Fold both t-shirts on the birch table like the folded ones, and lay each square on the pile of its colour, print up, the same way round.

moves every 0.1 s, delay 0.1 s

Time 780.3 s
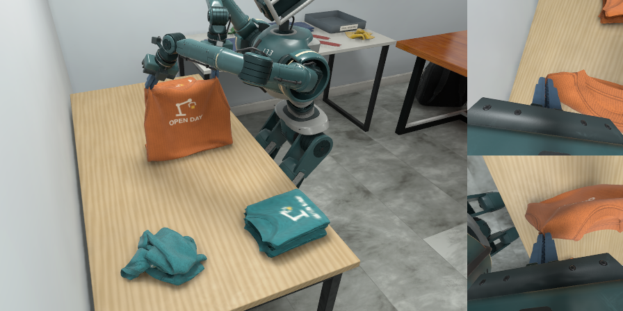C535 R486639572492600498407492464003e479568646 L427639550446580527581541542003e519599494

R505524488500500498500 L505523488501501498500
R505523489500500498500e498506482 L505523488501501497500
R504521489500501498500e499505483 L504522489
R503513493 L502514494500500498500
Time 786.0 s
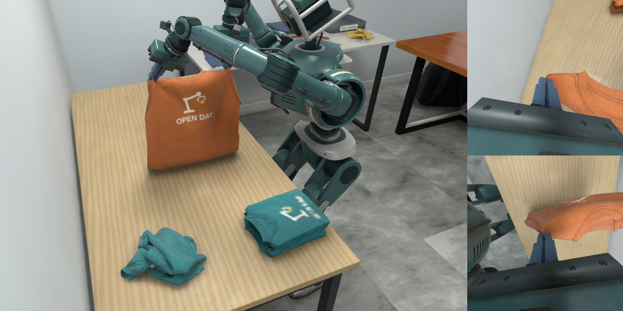C535 R498615542485599494409484463003e500565618 L439615521439576522576549543003e531589462

R492471520499500504500e510498519 L492471519499498503500
R492472520499500503500 L493472520499498503500
R492472520499500503500 L493472520499499504500
R492472520499500504500 L492472520498499504500
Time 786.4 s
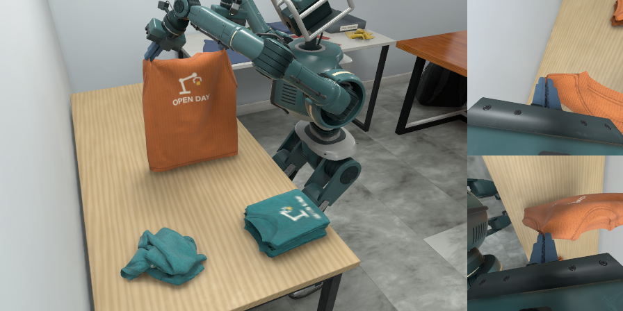C535 R494601552480598492410478463003e504565629 L435600530434573519572554544003e528583475

R493474519499500504500 L492474518498499503500
R496484512 L496484512499499502500
L498495504
hold
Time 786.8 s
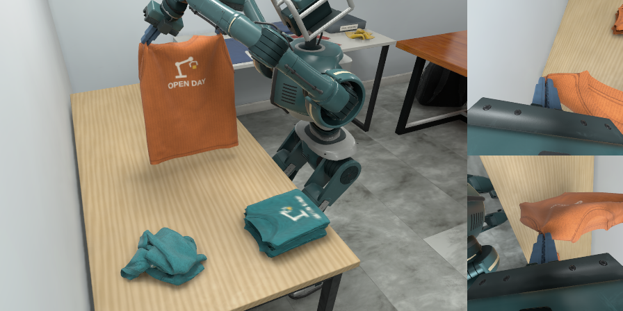C535 R492593558476597491411474463003e506565633 L433593536432571517570556544003e526581484

R500500499
hold
B500499500
B500495500
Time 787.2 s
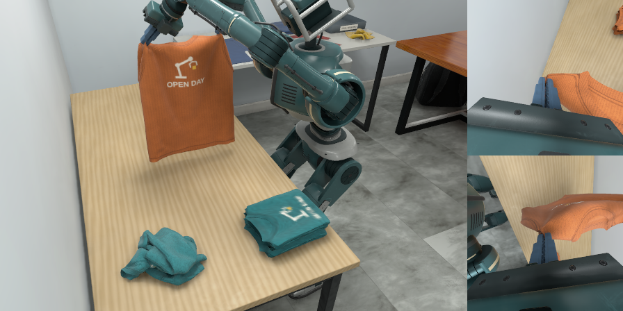C535 R492593557476597491411474463003e506565633 L433593536432571517570556544003e526581484

B500490500
L500500501 B500485500
B500480500
B499476500
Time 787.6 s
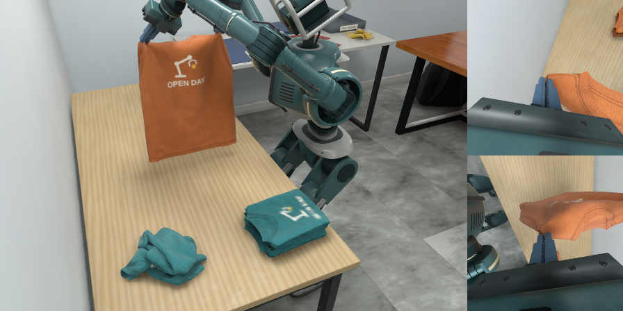C535 R490593563476597491411474463003e503565638 L431593541432571517570556544003e524581489

B499472500
B500469500
B500467501
B500465501
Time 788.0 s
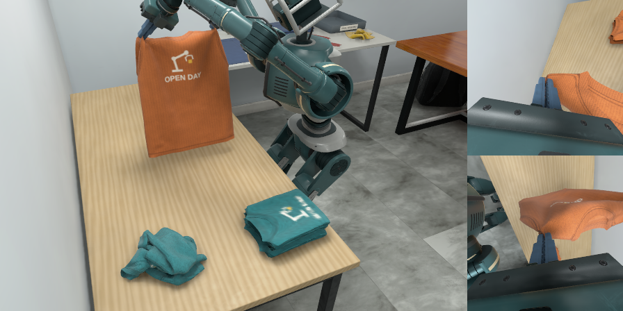C535 R486593574476597491411474463003e500565647 L427593552432571517570556544003e521581498

B499464500
B499464500
B500465500
B500467500
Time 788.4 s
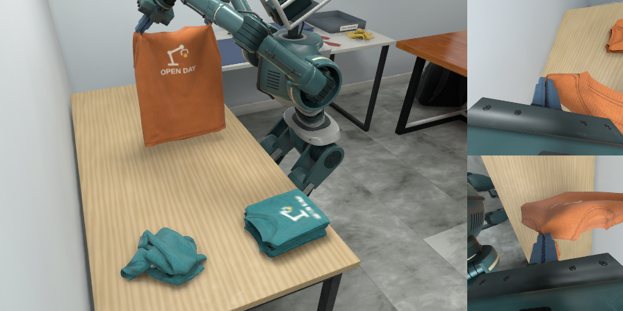C535 R480593589476597491411474463003e495565662 L422593567432571517570556544003e516581513

B500469500
B499472501
B499476501
B500480500
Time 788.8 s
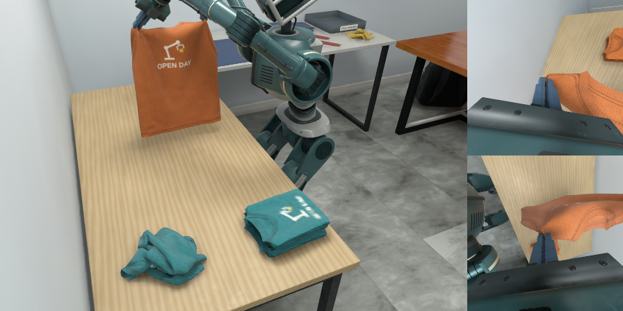C535 R475593602476597491411474463003e489565678 L416593581432571517569556545003e510581528

B500485500
B500490500
hold
hold
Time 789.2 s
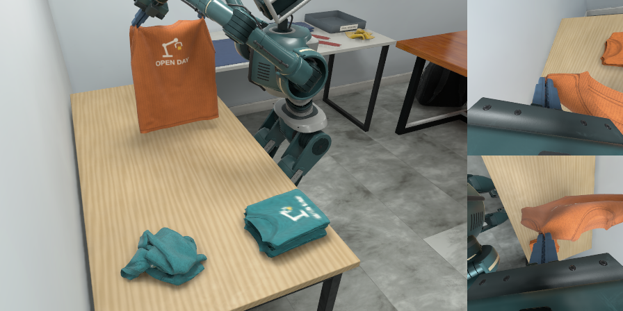C535 R474593607476597491411474463003e487565682 L415593585432571517570556544003e508581533

hold
hold
hold
hold
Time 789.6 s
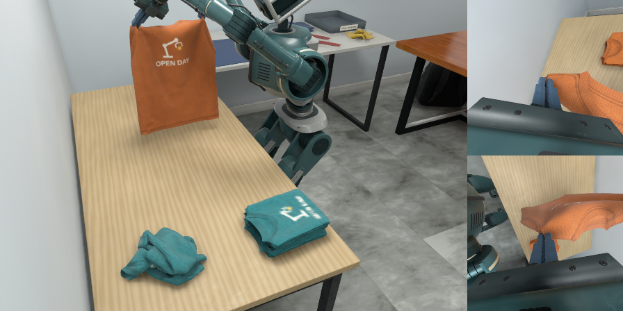C535 R474593606476597491411474463003e487565682 L415593585432571517570556545003e508581533

hold
R502510494500500499500 L502510494501500499500
R504521489501500498500 L504521489501501499500
R505525485501500498500 L504525486501501499500
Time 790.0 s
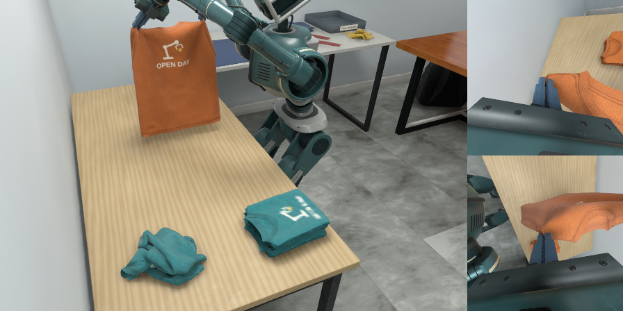C535 R475598604477597491410476462003e486565680 L416597582432571518570555545003e509582528

R505524484501500498500 L505523486501501498500
R506522485500500498500 L506522485501501498500
R506521484500500498500e497498487 L506522484501501498500
R506521483501500498500e498497485 L506521483501501498500
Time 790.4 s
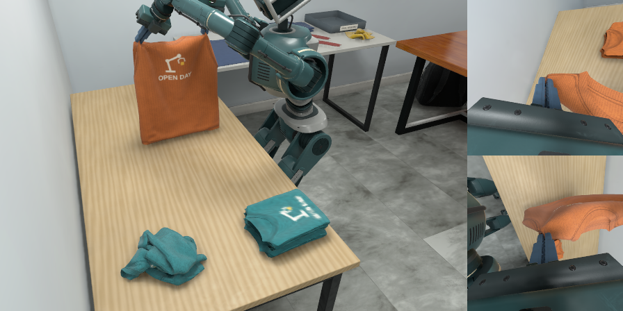C535 R477608597480598493410479462003e484565675 L418607576434573520572553545003e511586519

R507521483501500498500e497498483 L507521483501501498500
R507521483500501498500 L507521483500501498500
R507520482500501498500 L506521483500501498500
R507520482500500498500 L506520482501501497500
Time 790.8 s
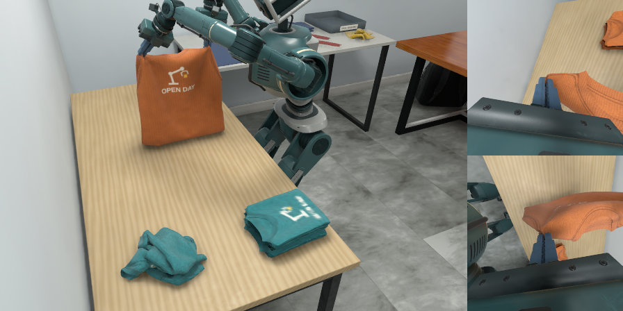C535 R480617590483598494409482463003e482565667 L421617568437574522574551544003e513590510

R507520483500500498500 L507520482
R507521483500501498500 L507521483500501498500
R507521483501501498500 L507520483500501498500
R506520482501500498500e499501479 L507520483501501497500
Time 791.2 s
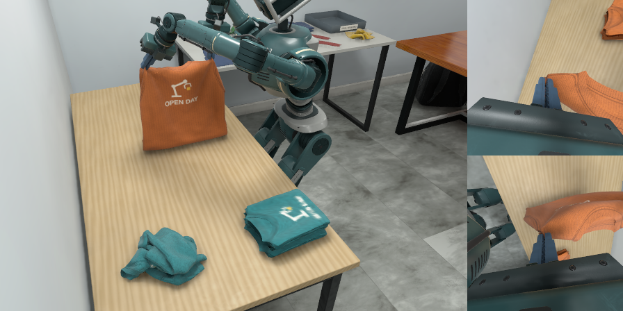C535 R483627582486599495408485463003e480566658 L424626560439576523576548543003e516595502

R506520482500500498500 L507520482
R507520482 L507521482500501498500
R507520482500500499500 L507521483500501498500
R507520482500500498500 L507520483500501498500
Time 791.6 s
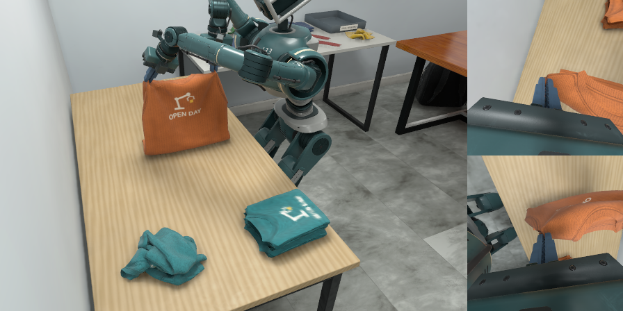C535 R486635574488599496408488463003e479567648 L427635552442578524579545543003e520600496

R507520483 L507520482501500498500e510508488
R507520483500501499500 L506520482501500498500
R507520482 L507520483500501498500
R507521482500500498500 L507521482500501498500
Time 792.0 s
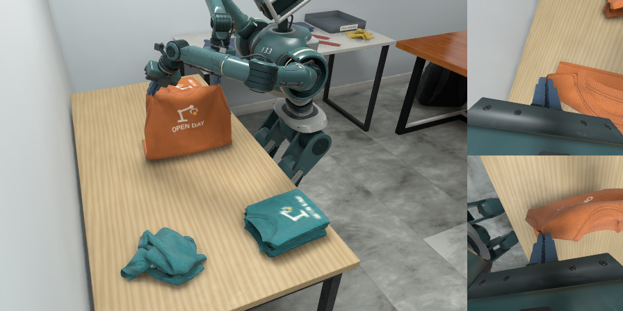C535 R489644566490599497407490464003e479570638 L430644545445579525580542542003e524605491

R507521482500500498500 L507520482501501498500
R507520482 L507520483
R507520482500500499500e504508477 L507520482500500498500
R507520483501500498500 L507521482500501498500
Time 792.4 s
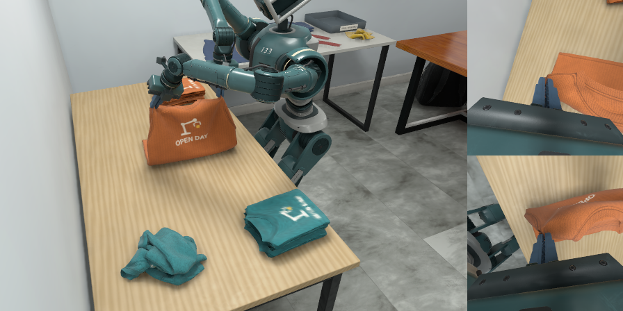C535 R492654558492600497407492464003e479574628 L433653537447581527582540542003e528610486

R507520483 L506520483501501498500
R507520482500500499500 L507520483501501498500
R507519484500500499500 L507518483500500498500
R504511490 L504511490500500499500
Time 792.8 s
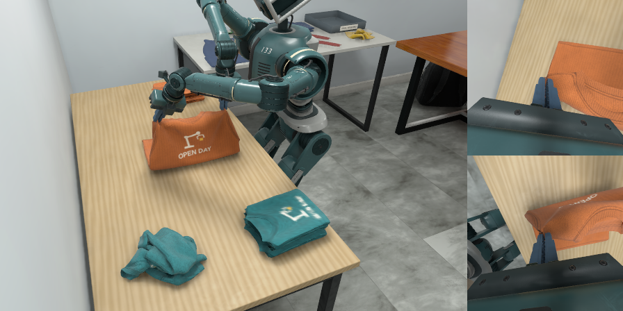C535 R495663550495600498407494464003e480579618 L436662529450582528583537541003e532615483

R501503497
hold
L500500500
hold
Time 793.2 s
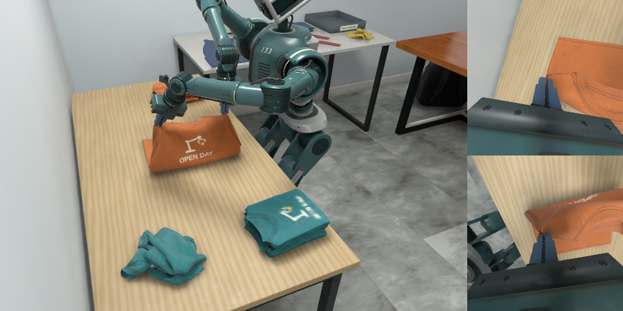C535 R495663550495600498407494464003e481580617 L436663528450582528583537541003e533615483

hold
hold
hold
hold
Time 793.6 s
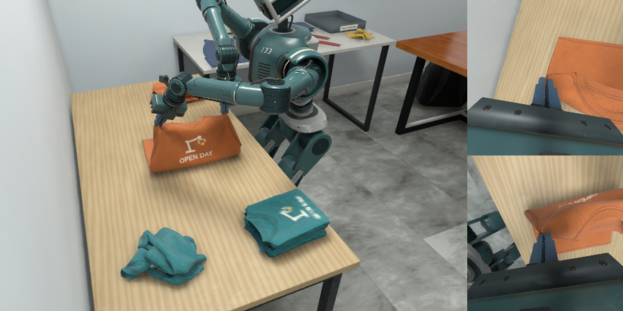C535 R495663550495600498407494464003e481580617 L436663528450582528583537541003e533616483

hold
hold
hold
hold
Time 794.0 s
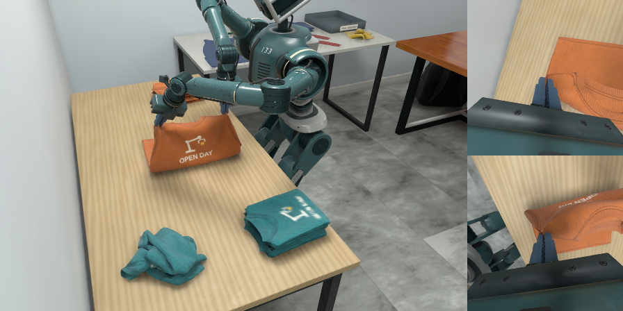C535 R495663550495600498407494464003e481580617 L436663528450582528583537541003e533616483

R499500501 L499500501 B500501500
R499500502 L499500502 B500502500
R499500503 L499500503 B500504500
R499500504 L499500504 B500505500
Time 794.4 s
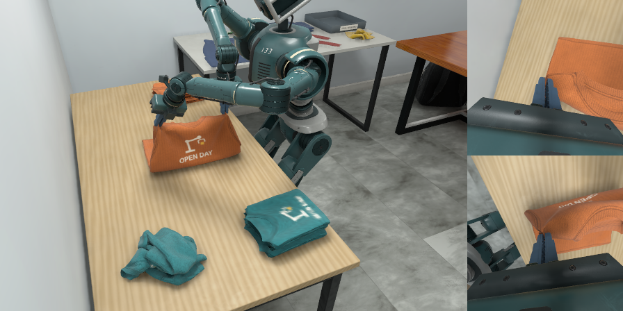C535 R495663550495600498407494464003e480580617 L436663528450582528583537541003e532615482

R498500505 L498500505 B500505500
R497500506500501499500 L498500506 B500506500
R497500507 L497499507 B500507500
R497500507 L497500508 B500508500
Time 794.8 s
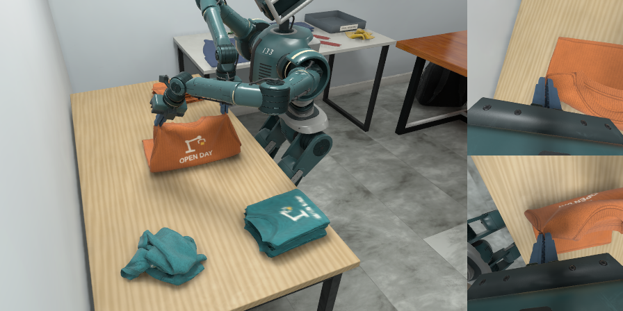C535 R495663550495600498407495465003e480579617 L436663528450582528583537541003e532615481

R497500508 L497500509 B500509500
R496500510 L496500510 B500510500
R496500510 L496500510 B500511500
R496500511 L496500511e492495506 B500512500
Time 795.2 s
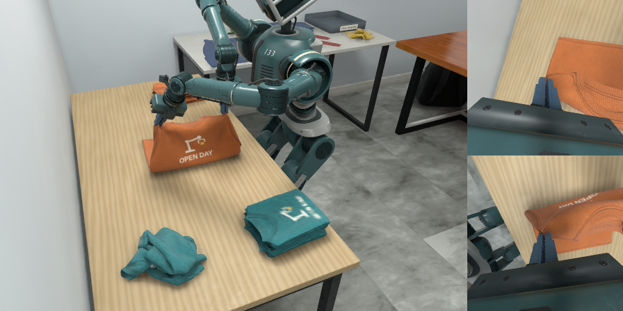C535 R495663550495600498407495465003e480578617 L436663528450582528583537541003e530615478

R495500512 L496500512 B500513500
R495500513 L495499512 B500513501
R495500513e499494511 L494500513 B500514501
R495500513e500494511 L495500513 B500514500
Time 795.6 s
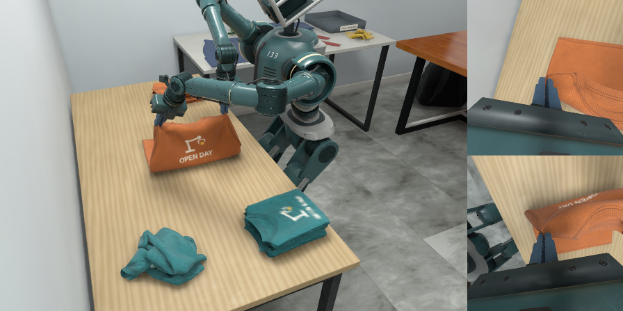C535 R495663550495600498407495464003e481576616 L436663528450582528583537541003e529613476

R495500514e497496513 L495500514 B500515500
R494500515 L494500514 B500516500
R494500515 L494500515 B500516500
R494500515 L494500515 B500516500
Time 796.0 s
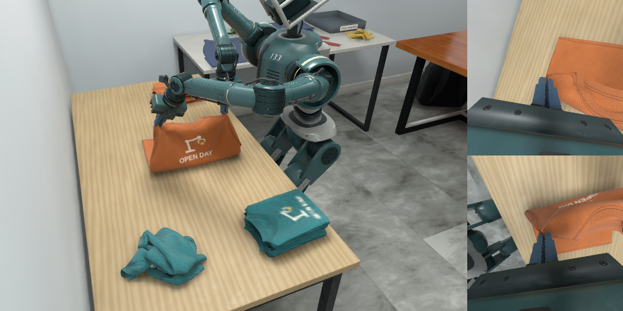C535 R495663550495600498407495464003e482575616 L436663528450582528583537541003e527612473

R494500516 L494500516 B500516500
R493499516 L494500516 B500517500
R493499516 L494500516 B500517500
R494500516 L494499516 B500517500
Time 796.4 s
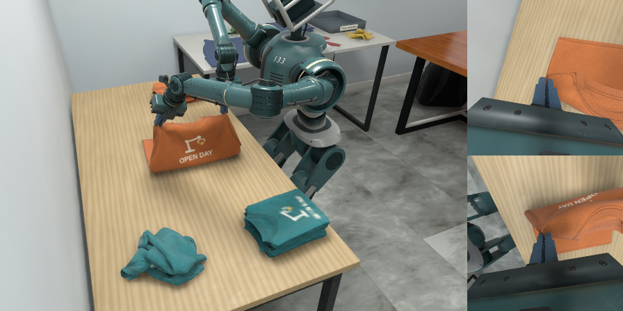C535 R495663550496600498407495464003e482574616 L436663528450582528583537541003e525612470

R494500516 L494500516 B500517500
R494500516 L494500515 B500517501
R494500515 L494500515 B500516501
R494500515 L494500516 B500516500
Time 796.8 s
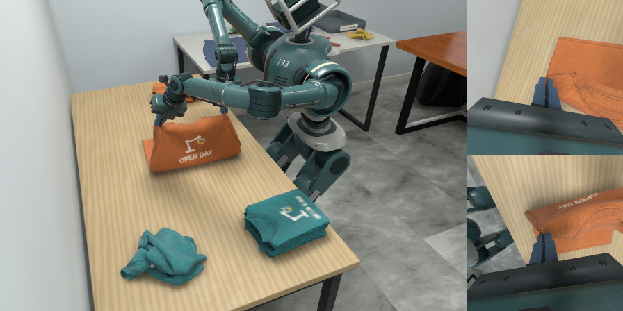C535 R495663550496600498407495464003e484574616 L436663528450582528583537542003e523611467

R494500516 L495500516 B500516500
R494500515 L495500514 B500516500
R494500514501500501500e502497513 L494500513e492496512 B500515500
R495500513 L495500514 B500515500
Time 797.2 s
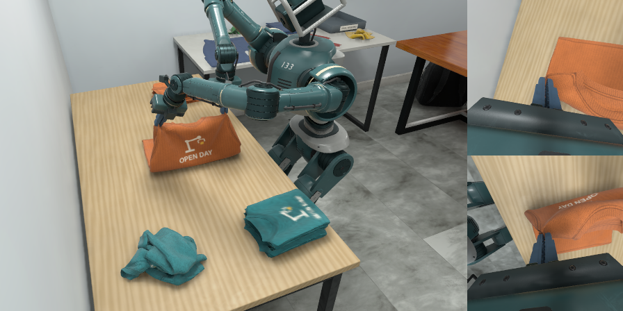C535 R495663550495600498407495464003e485574616 L436663528450582528583537542003e522611466

R495500513 L495499514 B500514500
R495500513 L495499512 B500513500
R495500513 L495500512 B500513500
R495500512 L496500512 B500512500
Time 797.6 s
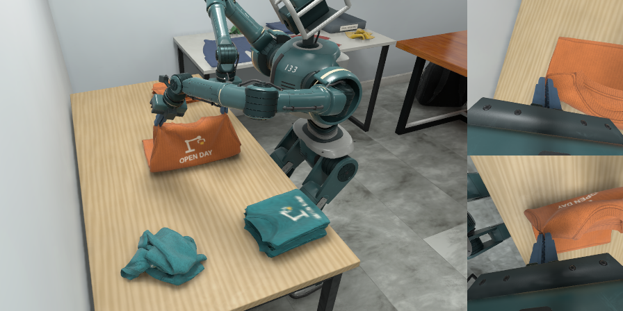C535 R495663550495600498407495464003e488574616 L436663528450582528583537541003e521610465

R496500510 L496500510 B500511500
R496500509 L496500510 B500510500
R497500509 L497500509 B500510500
R497500508 L497500508 B500509500
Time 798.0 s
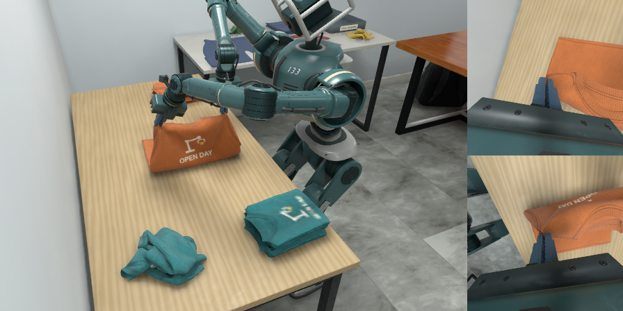C535 R495663550495600498407495464003e489574616 L436663528450582528583537542003e520610464

R497500507 L497500507 B500508500
R497500507 L497500506 B500506501
R498500506 L498500506 B500505501
R499500504 L499500504 B500505500
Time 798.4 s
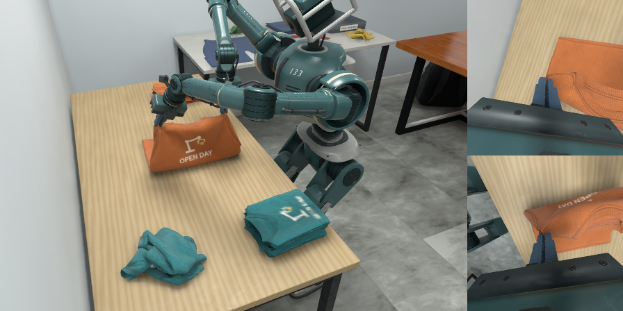C535 R495663550495600498407495464003e490575617 L436663528450582528583537542003e520610464

R499500503 L499500503 B500504499
R499500502
B500501500
R500500501 L500500501
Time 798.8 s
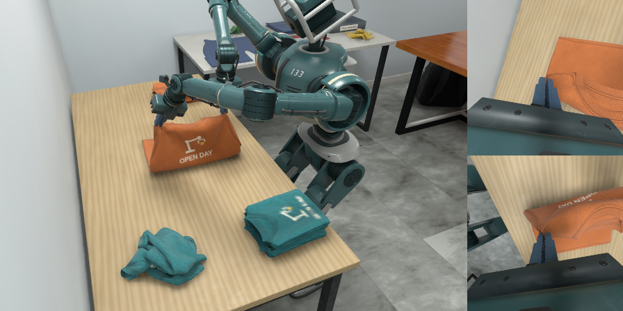C535 R495663550495600498407495464003e491576617 L436663528450582528583537542003e520610463

hold
hold
hold
hold
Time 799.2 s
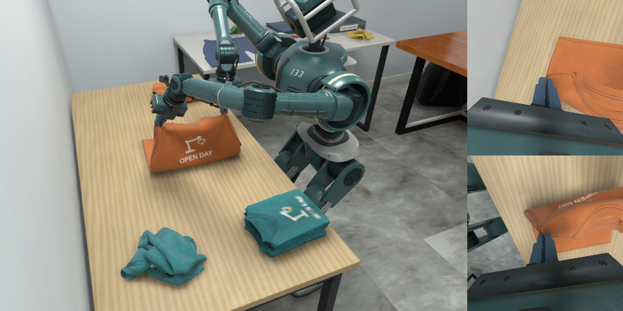C535 R495663550495600498407495464003e491575617 L436663528450582528583537542003e520610463

hold
hold
hold
hold
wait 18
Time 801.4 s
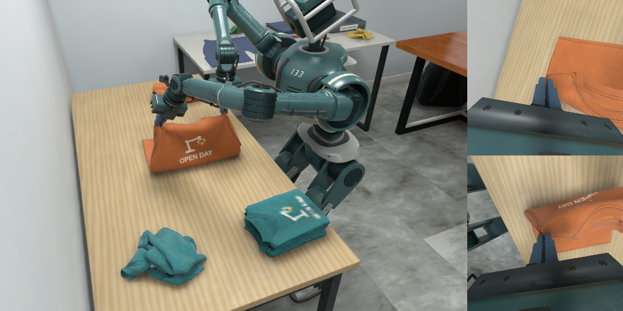C535 R495663550495600498407495464003e491575617 L436663528450582528583537542003e520610463

hold
R503506491502500500500 L503506491502501500500
R507513482504500500500 L507513482504501499500
R509516478505500500500 L508516477505501499500
R508515479504501501500 L508515479504501499500
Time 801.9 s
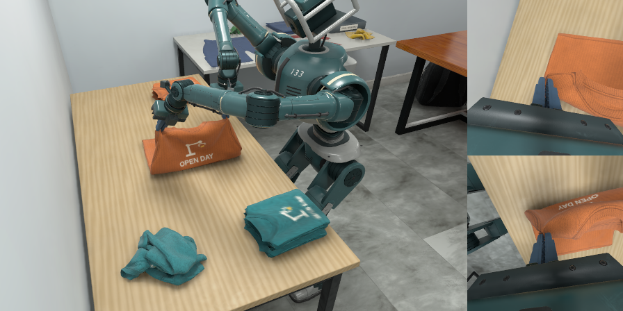C535 R497667545495600503407496464003e490575610 L438667523451581531584535542003e522613459

R508514480504501501500 L508514481504502499500
R508514479504500500500 L508514480504502499500
R508515478504500500500 L507515479504501500500
R508515479504500500500e504507464 L507515480504501500500
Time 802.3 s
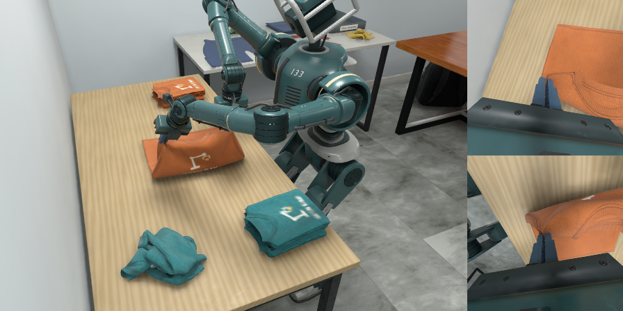C535 R501674534494599511407498464003e489578589 L442674513452579538585531542003e528620448

R509515480504500500500 L508515480505502499500
R509515480504500500500 L508515480505502499500
R508515481504500501500 L507516480505501499500
R508516481504500501500 L507516481505502498500
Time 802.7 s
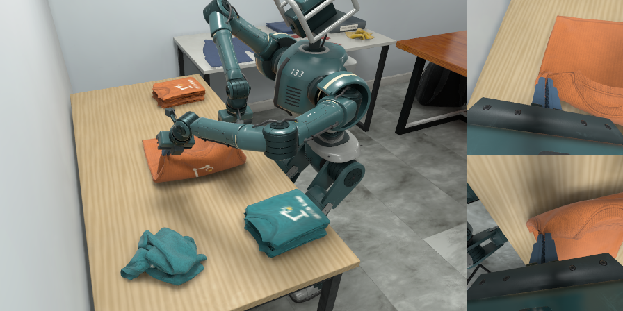C535 R504681526493598517407500464003e491583574 L445681504454576545586527543003e535628441

R508517481504500501500 L507517482505502497500
R507518482504500502500e504520472 L507518482505502497500
R507518482504500502500e500525476 L507518482506502497500
R507517482504500501500e499528478 L507518482506502497500
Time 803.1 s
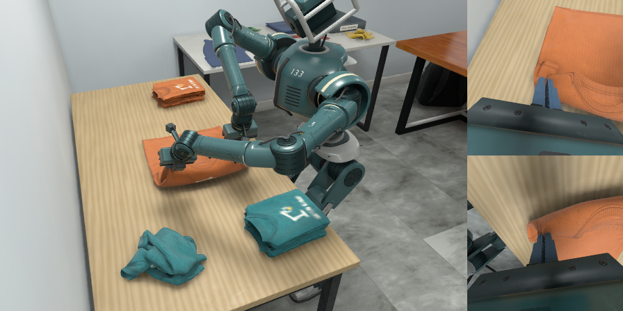C535 R508689517491597524407500464003e493592561 L449688496459574553589520542003e539636437

R507518482504501501500e500530479 L507518482506502498500
R507518482503500502500e501531480 L507517482506502498500
R508517482503500502500e503530481 L507517481505502497500
R508516481503500501500e505531481 L508517482505503497500
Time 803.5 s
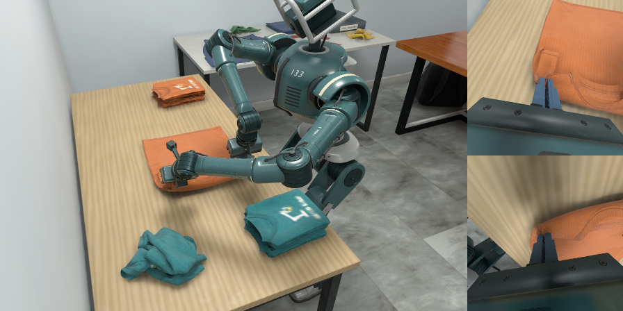C535 R511697509489595530406500465003e493605552 L452696487463571560591513540003e543643436

R508517480503500501500e506533483 L508517481505503497500
R507516481502500501500e501543488 L508516481505502496500
R507515482502500501500e497557494 L507514482504501496500
R507514483502500501500e500573498 L506514483503502497500e501505502
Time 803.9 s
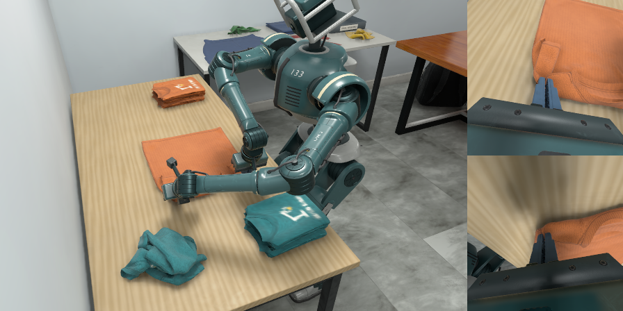C535 R514704501488593533407500464003e494625546 L455703479469568566592505538003e545649436

R504510489502500501500e504560500 L505510488503502498500e501504502
R501505496501501501500e504528501 L502504495e500505502
Le501502501
R500500500
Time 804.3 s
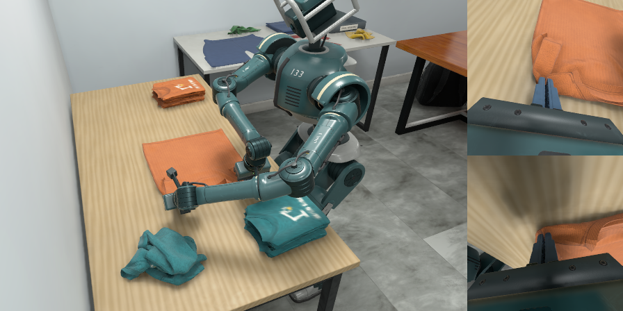C535 R515706498487593535406500465003e496641546 L456706476471567569593503536003e545650436

hold
hold
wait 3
R502501501500500500537 L498501499500500500536
R505502502 L495503498
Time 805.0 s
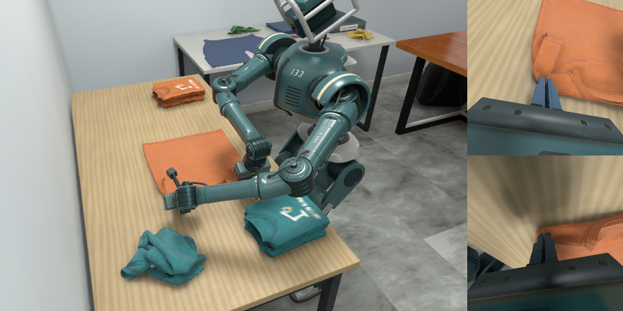C535 R515706498487593535406500465008e495641546 L456706476471567569593503536008e545650437

R506503502 L494503498
R505503502 L495502498
R505502502e501506500 L495502498
R505502502e500507502 L495503498
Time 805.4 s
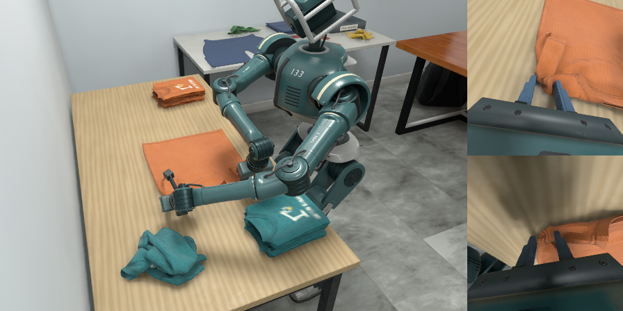C535 R518707499486593535406500465040e496642547 L454707475472567569593502536040e542651439

R505502502e500506502 L494503498
R505501501 L495502497
R506498498497500499500 L496499494
R507493496495500497500 L497494491
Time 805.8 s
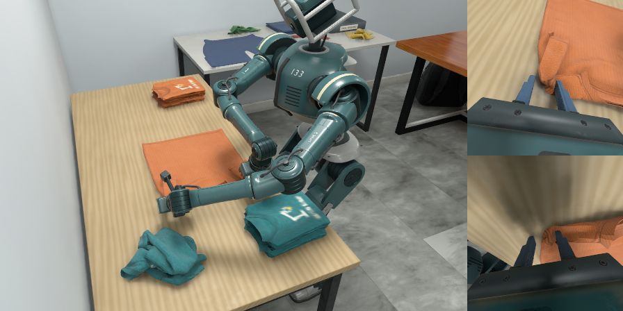C535 R520708499487593534406500465040e496644547 L452707474472566569593502536040e540652440

R507486495492500497500 L498486490
R506480495490500496500 L499479490498500500500
R502474500489500495500 L500473492494500498500
R499469505488500495500 L501470496489500496500
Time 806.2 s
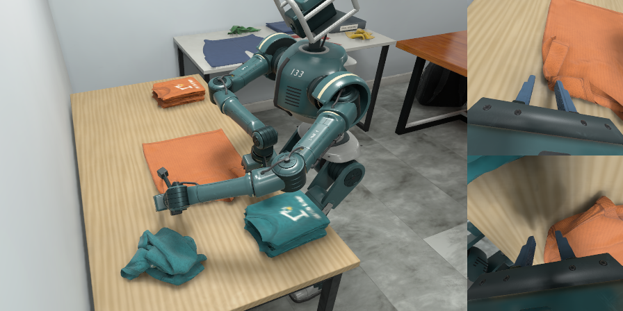C535 R523699497493598519406500465040e490640552 L451699469472570566593503536039e540646439

R496467512487500495500 L501469498486500495500
R494469515488500496500 L501471497485500494500
R495482510493500497500 L501483498490500496500
hold
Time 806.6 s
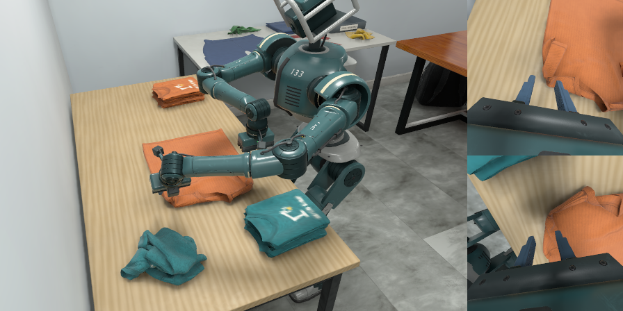C535 R521687503499600502407500465040e480636563 L452687469478583551593503536039e539635437

R500500499 L500501498
hold
hold
L500500501
